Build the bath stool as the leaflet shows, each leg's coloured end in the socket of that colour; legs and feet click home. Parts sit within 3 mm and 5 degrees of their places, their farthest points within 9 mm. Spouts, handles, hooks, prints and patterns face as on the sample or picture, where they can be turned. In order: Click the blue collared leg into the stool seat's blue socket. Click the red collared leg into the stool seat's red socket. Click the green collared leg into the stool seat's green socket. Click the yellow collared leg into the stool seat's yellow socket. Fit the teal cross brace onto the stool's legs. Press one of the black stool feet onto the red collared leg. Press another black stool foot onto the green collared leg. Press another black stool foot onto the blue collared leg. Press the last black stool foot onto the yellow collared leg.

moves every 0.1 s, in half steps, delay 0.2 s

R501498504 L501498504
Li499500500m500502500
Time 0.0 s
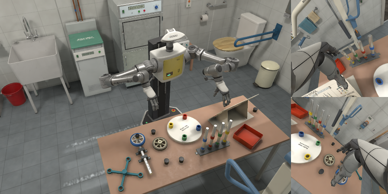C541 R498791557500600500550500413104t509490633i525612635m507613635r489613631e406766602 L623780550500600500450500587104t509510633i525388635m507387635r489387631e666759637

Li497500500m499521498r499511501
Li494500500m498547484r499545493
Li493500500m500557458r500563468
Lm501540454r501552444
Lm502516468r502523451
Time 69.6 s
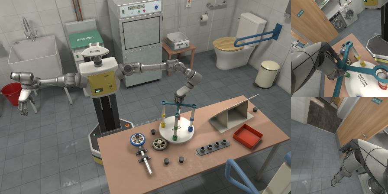C541 R270780541499600495482494402104t509490633i525612635m507613635r489613631e241785626 L549790558495600497590506544017t515473634i516427635m507452568r489454560e544761644

L498518502t505462485
L498520502t505462485
L498532502t505462485
L498542502500498500500t505462485
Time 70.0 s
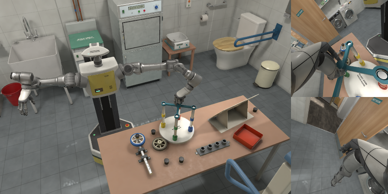C541 R270780541499600495482494402104t509490633i525612635m507613635r489613631e241785626 L549794558495600497590506544017t515473634i516428635m507452568r489454560e544762645

L500544500t504462485
L498542502t504462485
L498542502t504462485
L498542502t504462485e503510504
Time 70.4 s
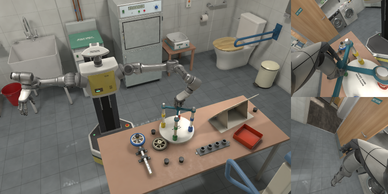C541 R270780541499600495482494402104t509490633i525612635m507613635r489613631e241785626 L549803558495600497589506544017t515473634i516428635m507452568r489454560e544766646

L500542502t504462485
L500540502t504462485
L498538502t504462485
L498532502t504462485
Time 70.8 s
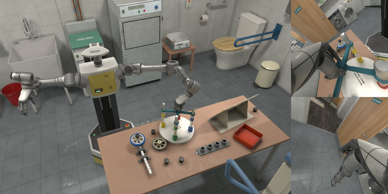C541 R270780541499600495482494402104t509490633i525612635m507613635r489613631e240785625 L549812558495600497589506545017t515473634i516428635m507452568r489454560e544769647

L498526502t504462485
L498518500t504462485
L498510502t504462485
L498506502t504462485
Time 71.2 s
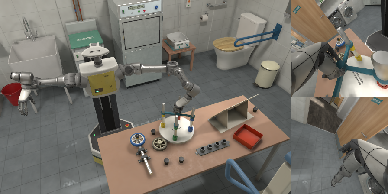C541 R270780541499600495482494402104t509490633i525612635m507613635r489613631e240785625 L549818558495600497589506545017t515473634i516428635m507452568r489454560e544771647

Lt504462485
Lt504462485
Lt504462485
Lt504462485
L500500502t504462485
L505498503t504462485
L509496505t504462485
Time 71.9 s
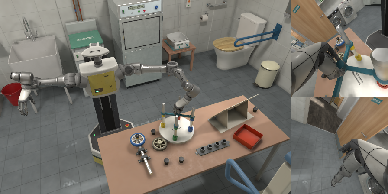C541 R270780541499600495482494402104t509490633i525612635m507613635r489613631e240785625 L549819558495600497589506545017t515473634i516428635m507452568r489454560e544772647

L511496504t504462485
L511496504t504462485
L513496504t504462485
L513496506t504462485
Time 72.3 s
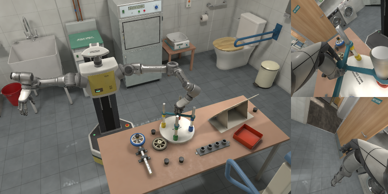C541 R270780541499600495482494402104t509490633i525612635m507613635r489613631e240785626 L550819558495600497589506545017t515473634i516427635m507452568r489454560e544772647

L511498506t503462485
L511498506t503462485
L513498504t503462485
L513498504t503463485
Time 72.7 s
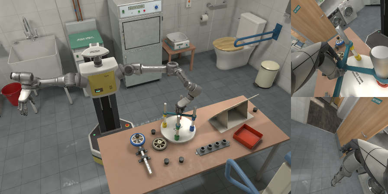C541 R269780541499600495482494402104t509490633i525612635m507613635r489613631e240785626 L553819559495600497589506545017t515473634i516427635m507452568r489454560e544772646

L511498504t503462485
L511498506t503462485
L511498506t503462485
L511498504t503463485
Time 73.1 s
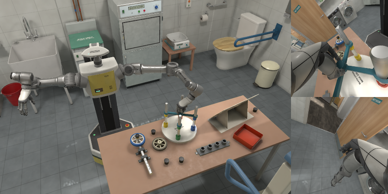C541 R269780541499600495482494402104t509490633i525612635m507613635r489613631e240785626 L555819560495600497589506545017t515473634i516427635m507452568r489454560e544772646

L511498504t503462485
L513498504t503462485
L513498504t503462485
L511498506t503463485
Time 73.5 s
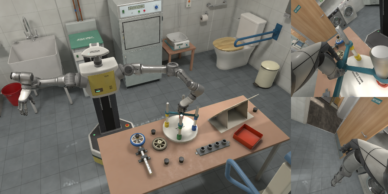C541 R269780541499600495482494402104t509490633i525612635m507613635r489613631e240785626 L558819560495600497589506545017t515473634i516427635m507452568r489454560e544772645

L511498506t503463485
Lt503462485
Lt503462485
L500498502t503462485
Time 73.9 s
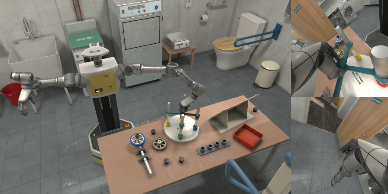C541 R270780541499600495482494402104t509490633i525612635m507613635r489613631e240785626 L560819561495600497589506545017t515473634i516427635m507452568r489454560e544773644

Lt502462485
Lt502462485
Lt501471490i505530489
L500500502t500490498i501511498
Lt500501500i500499500
L500500502
hold
Lt500501500i501500500
Lt500503500i501498500
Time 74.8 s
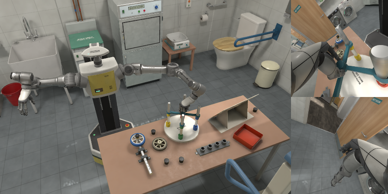C541 R269780541499600495482494402104t509490633i525612635m507613635r489613631e240785626 L560819561495600497589506545020t514475634i516425635m507452568r489454560e544773644

Lt499507500i500494500m500501504r500501503
Lt499508500i500490500m500502507r500501506
Lt499509500i500489500m500502508r500501506
Li500493500m500500507r500501506
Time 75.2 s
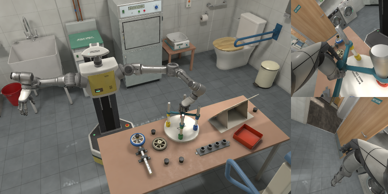C541 R270780541499600495482494402104t509490633i525612635m507613635r489613631e240785625 L560819561495600497589506545029t513481634i516418635m507453572r489455563e544773644

Li500498500m500499505r500501505
Lt500501500r500501504
L498484502m500500502
L498466502
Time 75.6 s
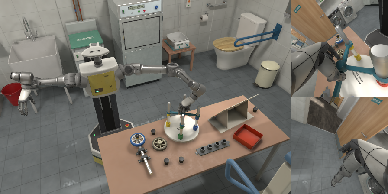C541 R270780541499600495482494402104t509490633i525612635m507613635r489613631e240785626 L560819561495600497589506545038t512487634i516412635m507453579r489456570e544773644

L498436500e501470496
L498412500e503462491
L498392502e502458488
L498386502e499458484
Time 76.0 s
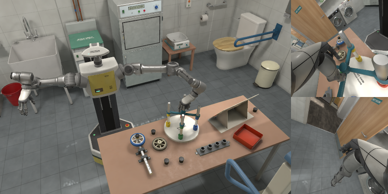C541 R270779541499600495482494402104t509490633i525612635m507613635r489613631e240785626 L560808561495600497589506545038t512487634i516412635m507453580r489456571e544768644

L498396502
L498410502
L500434502502500500500
L500456500
